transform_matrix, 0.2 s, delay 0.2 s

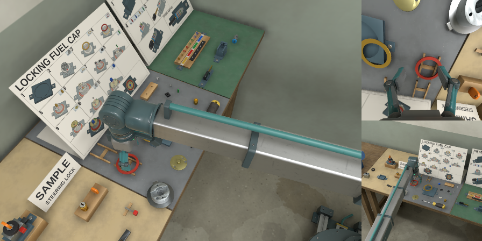R 888 -279 36, -1 0 -100, 20 98 0, 75. Base. Camera 748 157 828, -2 -58 -81, -100 2 1
matrix: -0.979 0.203 -0.006 0.888 0.203 0.979 0.001 -0.279 0.006 0.000 -1.000 0.036; gripper: 0.075
base: 0.000 0.000 0.000

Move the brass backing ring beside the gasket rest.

matrix: -0.795 0.607 -0.005 0.835 0.607 0.795 -0.001 -0.370 0.003 -0.004 -1.000 0.041; gripper: 0.085
